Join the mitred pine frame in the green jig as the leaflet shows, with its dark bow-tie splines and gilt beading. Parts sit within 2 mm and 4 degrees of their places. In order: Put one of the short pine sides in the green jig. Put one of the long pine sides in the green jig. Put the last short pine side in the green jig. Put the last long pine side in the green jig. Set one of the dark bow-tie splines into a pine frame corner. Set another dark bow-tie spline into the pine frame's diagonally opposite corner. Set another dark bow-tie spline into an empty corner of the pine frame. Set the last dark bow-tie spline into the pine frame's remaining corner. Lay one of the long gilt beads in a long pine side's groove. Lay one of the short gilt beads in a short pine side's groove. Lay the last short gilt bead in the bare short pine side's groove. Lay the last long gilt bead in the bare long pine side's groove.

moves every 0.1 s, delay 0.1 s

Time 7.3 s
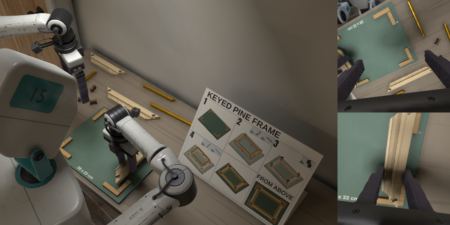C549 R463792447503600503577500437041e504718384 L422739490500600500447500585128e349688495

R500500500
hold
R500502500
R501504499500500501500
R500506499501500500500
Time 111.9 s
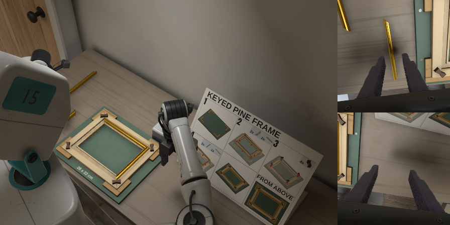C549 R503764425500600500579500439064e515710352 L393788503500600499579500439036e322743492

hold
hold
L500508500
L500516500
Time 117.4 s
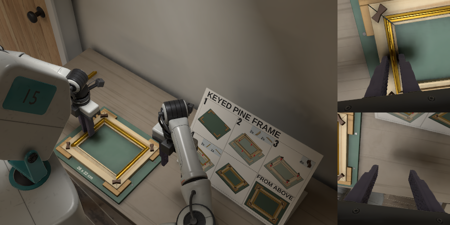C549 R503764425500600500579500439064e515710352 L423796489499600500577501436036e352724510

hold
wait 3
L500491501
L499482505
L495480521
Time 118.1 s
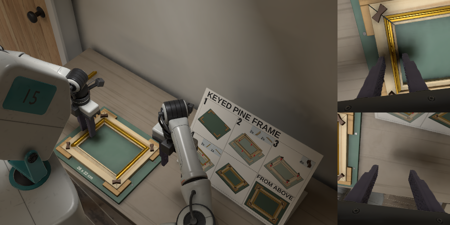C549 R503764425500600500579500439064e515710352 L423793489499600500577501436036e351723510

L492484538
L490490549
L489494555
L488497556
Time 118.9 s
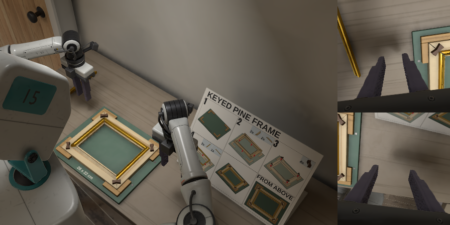C549 R503764425500600500579500439064e515710352 L415786532500600499578500437036e345727508

L489499557501499500500e513490504
L490499554
L491500548
L494506535
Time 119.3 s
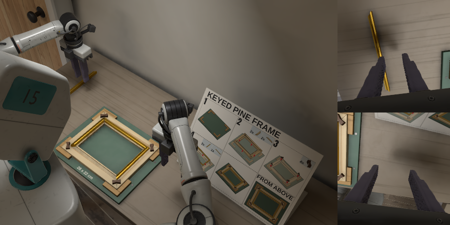C549 R503764425500600500579500439064e515710352 L410786556500600498578499438036e352723510

L497509520502500500500
L499506509
L500502503
hold
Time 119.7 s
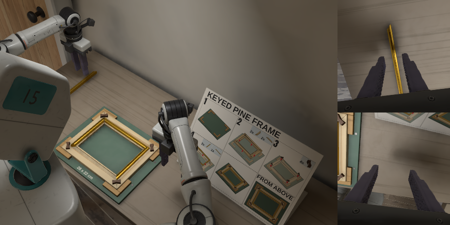C549 R503764425500600500579500439064e515710352 L408788564500600499578500438036e355723511

hold
L500508500500499500500
L501517500500498500500
L501523500
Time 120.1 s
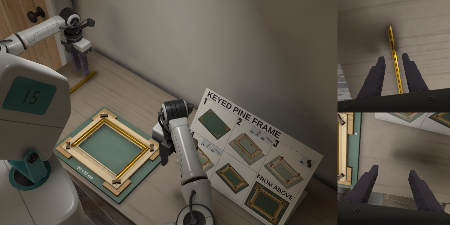C549 R503764425500600500579500439064e515710352 L408791564500600500579500438036e355724511

L500523500
L500520500
L500515500
L500508500
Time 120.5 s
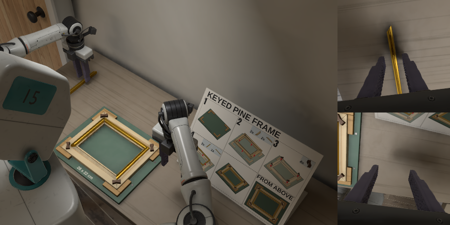C549 R503764425500600500579500439064e515710352 L408800564500600500579500439036e355726511

hold
hold
L500500500500500500464
hold
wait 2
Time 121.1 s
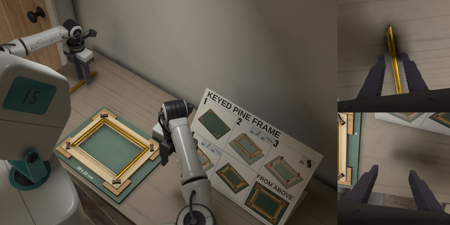C549 R503764425500600500579500439064e515710352 L408801564500600500579500439036e355726511

hold
hold
hold
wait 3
L501488500
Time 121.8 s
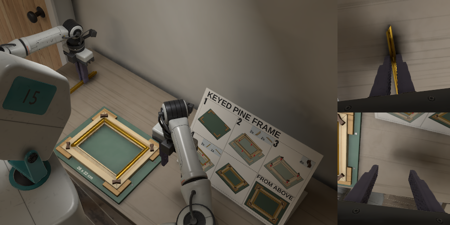C549 R503764425500600500579500439064e515710352 L408801564500600500579500439011e355726511

L502476497500501500500
L504469484500506500500
L508468469500512501500
L512476456500518501500
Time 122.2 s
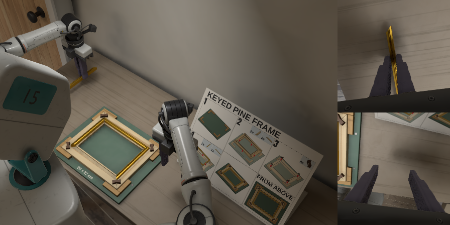C549 R503764425500600500579500439064e515710352 L411789557500600501573501432011e351725510

L514486446499522501500
L515494442498523500500
L516498441498524500500e494498497
L516500441498524501500
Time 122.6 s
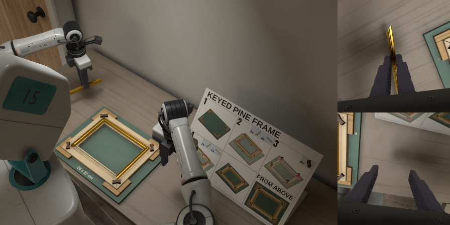C549 R503764425500600500579500439064e515710352 L416785535500600501549501413011e347726509

L516500441498524501500
L516502440498524501500
L516501440499524500500
L516501440499524500500
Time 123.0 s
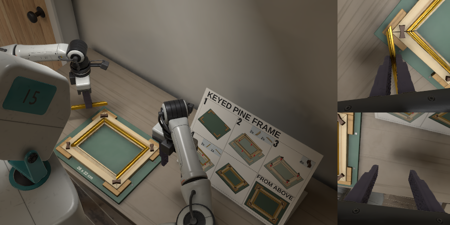C549 R503764425500600500579500439064e515710352 L423785509498600501514501401011e348724509

L516501441498524500500e526485505
L517501441498524501500e534479505
L517500440499524501500
L517501440499524500500
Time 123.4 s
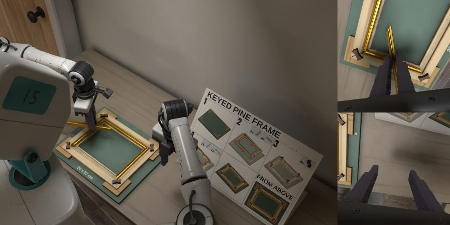C549 R503764425500600500579500439064e515710352 L430785483498600502477502403011e360717511

L516502441498524500500
L515502443498523501500
L514504447499521501500e555484490
L510509462499514500500e541491490
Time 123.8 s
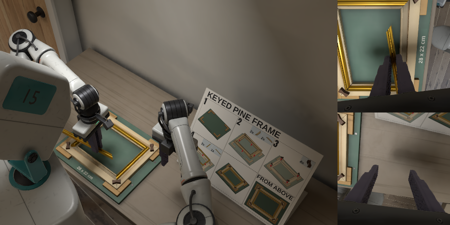C549 R503764425500600500579500439064e514710352 L437786456498600503442501419011e389707509

L506512478498508500500e523499495
L503509490
hold
hold
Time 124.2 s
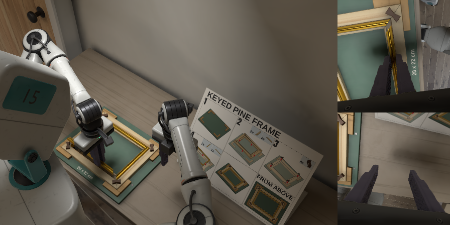C549 R503764425500600500579500439064e515710352 L439789450498600502436500423011e395707507

hold
L503502498501500499500
L505505496
L504507496502501501500
L502507499502501503500
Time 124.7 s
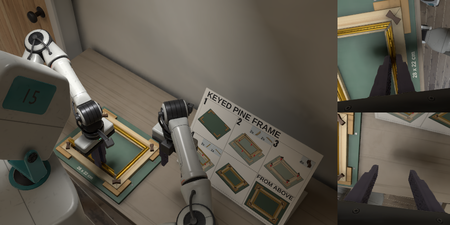C549 R503764425500600500579500439064e515710352 L440791449498600503436501423011e399707506

L500508500502500502500
L500508500
L501506499
L501504498
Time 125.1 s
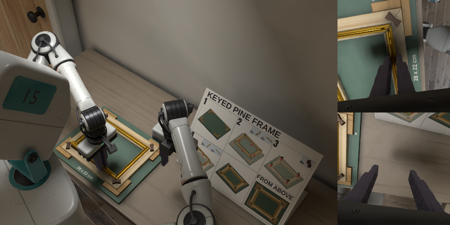C549 R503764425500600500579500439064e515710352 L440794449496600505436502423011e402708505

L501503499499500500500
L500502499498500498500
L499502500497500497500
L499503501497501497500
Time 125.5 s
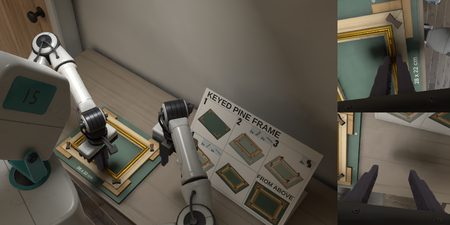C549 R503764425500600500579500439064e515710352 L441795448499600503436502423011e400710507

L499503501
L499503500499500499500
hold
hold
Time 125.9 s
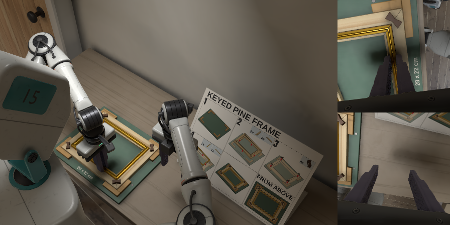C549 R503764425500600500579500439064e515710352 L441796449501600501436501423011e398711508

hold
L500501500500500500525
hold
hold
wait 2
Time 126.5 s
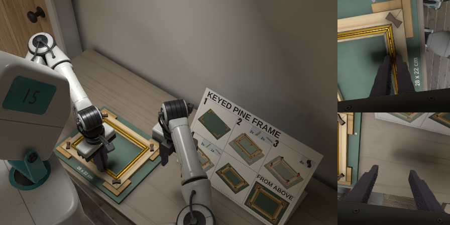C549 R503764425500600500579500439064e515710352 L441796449501600501436502423027e398711508

hold
hold
hold
L498492499
L497482502
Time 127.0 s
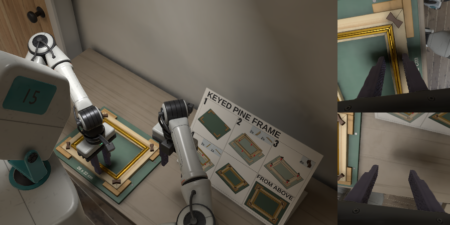C549 R503764425500600500579500439064e515710352 L440796449501600501436501423036e397710508

L493476514
L487475527500500500524
L481476537
L478479542500500501500e442508506
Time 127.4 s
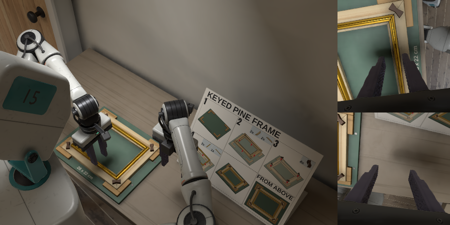C549 R503764425500600500579500439064e515710352 L436785457501600501436501423036e380710511

L478483542e446511502
L480486538500500501500e456514499
L484489530e471511497
L489493522
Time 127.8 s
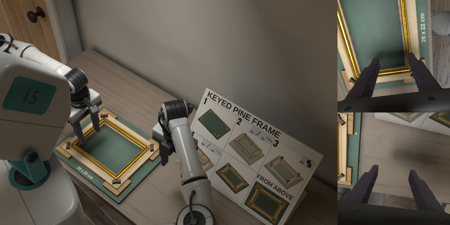C549 R503764425500600500579500439064e515710352 L428778473501600500436500423060e362714511

L495497512
hold
hold
hold
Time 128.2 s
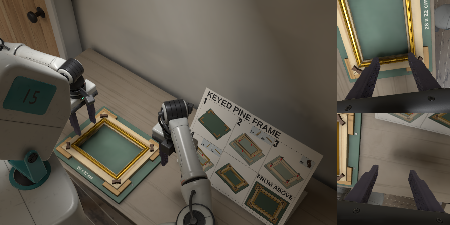C549 R503764425500600500579500439064e515710352 L425776479501600500436500423060e357717510

hold
hold
hold
hold
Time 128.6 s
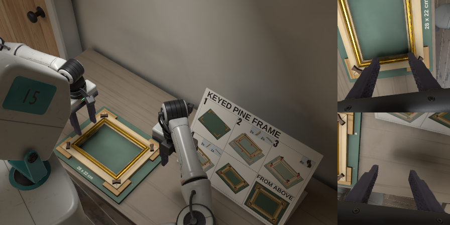C549 R503764425500600500579500439064e515710352 L425777479500600500436500423060e357717511

hold
hold
hold
hold
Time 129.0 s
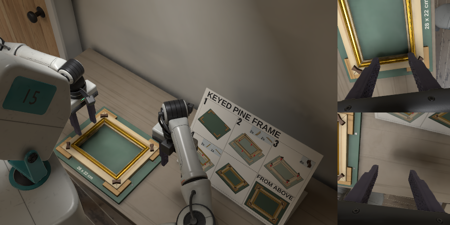C549 R503764425500600500579500439064e515710352 L425777479500600500436500423060e357717511

done
